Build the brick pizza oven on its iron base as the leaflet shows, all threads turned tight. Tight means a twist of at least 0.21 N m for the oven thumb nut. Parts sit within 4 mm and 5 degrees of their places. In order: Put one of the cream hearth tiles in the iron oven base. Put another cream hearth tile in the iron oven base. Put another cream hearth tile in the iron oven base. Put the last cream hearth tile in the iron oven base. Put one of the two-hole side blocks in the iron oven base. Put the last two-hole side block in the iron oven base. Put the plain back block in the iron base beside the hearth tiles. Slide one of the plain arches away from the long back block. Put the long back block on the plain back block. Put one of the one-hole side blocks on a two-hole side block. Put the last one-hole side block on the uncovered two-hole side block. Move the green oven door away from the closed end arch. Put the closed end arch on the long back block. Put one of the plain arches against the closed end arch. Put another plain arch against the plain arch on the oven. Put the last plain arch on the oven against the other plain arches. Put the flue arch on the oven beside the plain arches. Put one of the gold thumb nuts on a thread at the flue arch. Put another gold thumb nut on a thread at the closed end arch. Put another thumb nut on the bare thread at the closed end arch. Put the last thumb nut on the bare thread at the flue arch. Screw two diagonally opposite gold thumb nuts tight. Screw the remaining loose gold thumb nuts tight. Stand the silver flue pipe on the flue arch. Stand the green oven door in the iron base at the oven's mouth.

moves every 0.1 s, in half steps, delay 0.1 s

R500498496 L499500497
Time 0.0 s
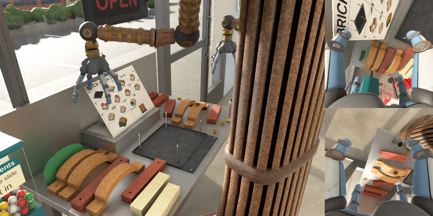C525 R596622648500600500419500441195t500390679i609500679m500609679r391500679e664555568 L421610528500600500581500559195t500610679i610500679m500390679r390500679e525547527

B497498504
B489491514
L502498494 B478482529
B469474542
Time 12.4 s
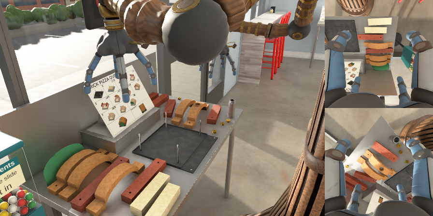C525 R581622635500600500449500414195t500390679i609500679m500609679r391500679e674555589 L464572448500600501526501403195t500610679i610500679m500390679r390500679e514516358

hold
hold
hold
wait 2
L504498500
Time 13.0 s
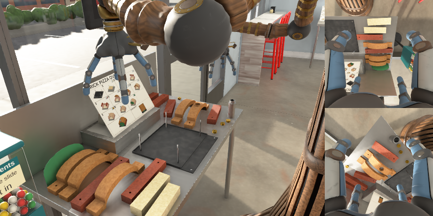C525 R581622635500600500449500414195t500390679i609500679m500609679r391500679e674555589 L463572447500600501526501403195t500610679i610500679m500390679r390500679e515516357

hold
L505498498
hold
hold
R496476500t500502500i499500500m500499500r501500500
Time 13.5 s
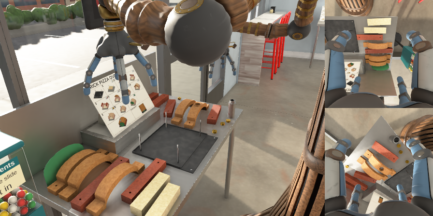C525 R581622635500600500449500414195t500390679i609500679m500609679r391500679e674555589 L464572447500600501526501403195t500610679i610500679m500390679r390500679e515516357

R481450503t500507500i493500500m500493500r507500500
R463432506t500512500i488500500m500488500r512500500
R447424508t500511500i489500500m500489500r511500500
R436420507t500508500i489500500m500489500r511500500
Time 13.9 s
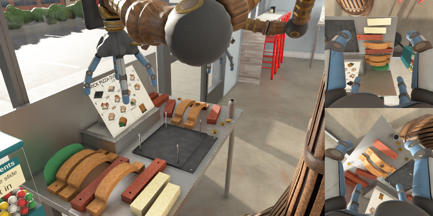C525 R575610636500600500449500414180t500400679i600500679m500600679r400500679e668551596 L464572447500600501526501403195t500610679i610500679m500390679r390500679e515516357

R431422509t500505500i489500500m500489500r511500500
R428422510t500504500i489500500m500489500r511500500e440446570
R426424510t500506500i489500500m500489500r511500500e447418588
R428426510t500507500i489500500m500489500r511500500e444410585
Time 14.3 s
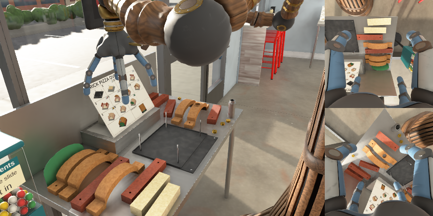C525 R558593638501600500449500414159t500408679i586500679m500586679r414500679e655539612 L463572447500600501526500403195t500610679i610500679m500390679r390500679e515517357

R428426510t500508500i489500500m500489500r511500500e437412571
R426428510t500509500i489500500m500489500r511500500e432418558
R430434511t500509500i489500500m500489500r511500500e429434539
R442454508t500509500i488500500m500488500r512500500e439458520
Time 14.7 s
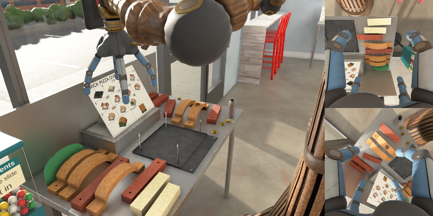C525 R543579641501600500449500414138t500417679i575500679m500575679r425500679e645525623 L464572447500600500526500403195t500610679i610500679m500390679r390500679e516517357

R459472504t500509500i488500500m500488500r512500500
R481486503t500509500i488500500m500488500r512500500
Rt500511500i494500500m500494500r506500500
Rt500512500i495500500m500495500r505500500
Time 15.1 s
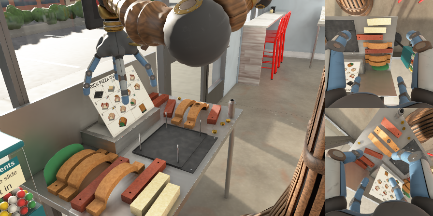C525 R533572642501600500449500414109t500430679i559500679m500559679r441500679e635518626 L463572447500600501526501403195t500610679i610500679m500390679r390500679e516516356

Rt500512500
Rt500506498i488500497m500488497r512500497 L502498501
Rt500502500i499500500m500499500r501500500
R503500499t500502500i502500500m500502500r498500500
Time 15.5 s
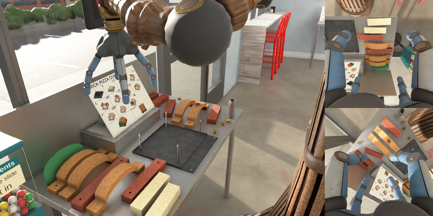C525 R534572642500600500449500414089t500443678i551500678m500551678r449500678e636518626 L464572447500600501526501403195t500610679i610500679m500390679r390500679e516516357

hold
hold
hold
R504500500 L504500500
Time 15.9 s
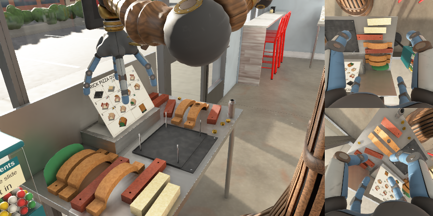C525 R534572642500600500449500414092t500444679i556500679m500556679r444500679e636519626 L463572447500600501526501403195t500610679i610500679m500390679r390500679e516516357

R504506500e494506499 L503506499e491504507
R503514499e493516501 L503514499e491512507
R503522499e493524501 L503522499e491522505
R503530499e493530501 L503530499e493530506
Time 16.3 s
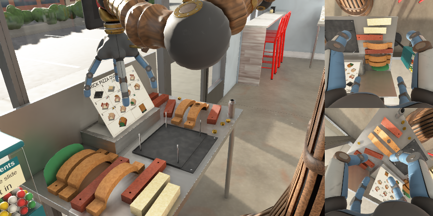C525 R534575642500600500449500414092t500444679i556500679m500556679r444500679e636521626 L464575447500600500526500403195t500610679i610500679m500390679r390500679e515518356

R503538499e494536499 L503538499e494538508
R503544499e492540499 L503544499e496544509
R503550499e493544497 L503550499e497546507
R503548499e493544497 L503548499e495544507
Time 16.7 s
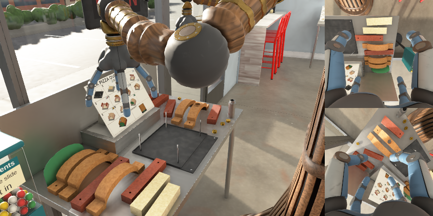C525 R534584642500600500449500414092t500444679i556500679m500556679r444500679e636529625 L463584447500600501526500403195t500610679i610500679m500390679r390500679e515526357

R503540499e494540499 L503540499e493540506
R503538499e494538499 L503538499e493540506
R503536499e493538501 L503536499e493540506
R503542499e494540499 L503540499e495544507
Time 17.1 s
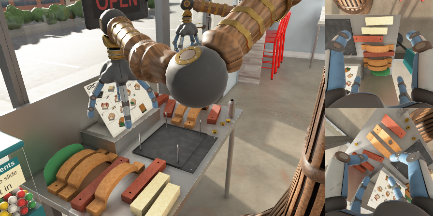C525 R534594642500600500449500414092t500444679i556500679m500556679r444500679e636539625 L464594447500600501526501403195t500610679i610500679m500390679r390500679e516536357

R503540499e494540499 L503540499e495542507
R503540499e494540499 L503540499e493540506
R503540499e494540499 L503542499e493542506
R503540499e494540499 L503540499e493542506
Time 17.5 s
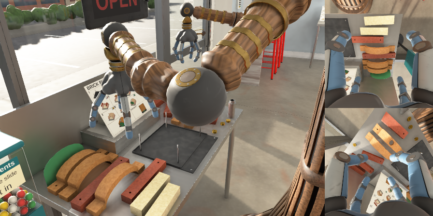C525 R534604642500600500449500414092t500444679i556500679m500556679r444500679e636548625 L463603447500600501526500403195t500610679i610500679m500390679r390500679e516545357

R503540499e494540499 L503540499e493542506
R503542499e494542499 L503540499e495542507
R503540499e494540499 L503540499e495542507
R502538501e494538499 L503540499e495540507
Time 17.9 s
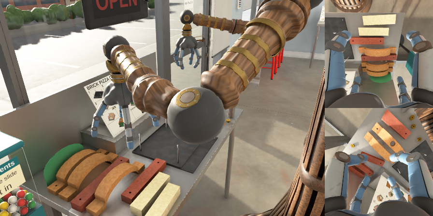C525 R534614642500600500449500414092t500444679i556500679m500556679r444500679e636560625 L464614447500600501526501403195t500610679i610500679m500390679r390500679e516557357

R502538501e494538499 L503538499e493538506
R503540499e494540499 L503538499e493540506
R503540499e496540500 L503540499e495542507
R503536499e496538500 L503536499e493540506
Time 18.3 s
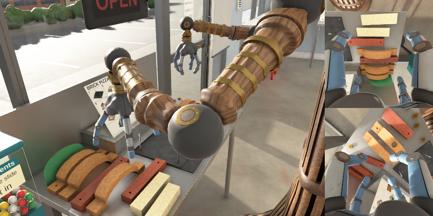C525 R534622642500600500449500414092t500444679i556500679m500556679r444500679e636566625 L464622447500600501526500403195t500610679i610500679m500390679r390500679e516564357

R503538499e494540499 L503538499e493540506
R503542499e494542499 L503542499e495542507
R503540499e494540499 L503540499e495542507
R503538499e496538500 L503538499e495540507
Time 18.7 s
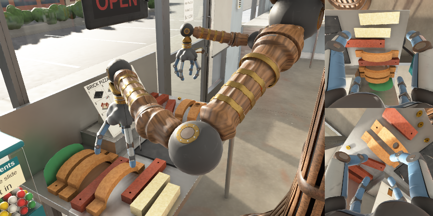C525 R534631642500600500449500414092t500444679i556500679m500556679r444500679e636576625 L464631447500600501526500403195t500610679i610500679m500390679r390500679e516573357

R503538499e496538500 L503538499e493540506
R503540499e494540499 L503540499e493542506
R503540499e494540499 L502540501e493542506
R503536499e493538501 L502534501e492540508
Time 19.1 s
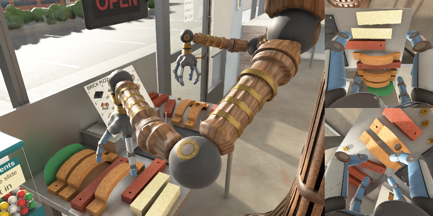C525 R534640642500600500449500414092t500444679i556500679m500556679r444500679e636585625 L464640447500600501526500403195t500610679i610500679m500390679r390500679e516582356

R502526501e494534504 L503526499e491536505
R502518501e493524501 L503518499e491524505
R503510499 L503510499e496512505
L503504499e494502508
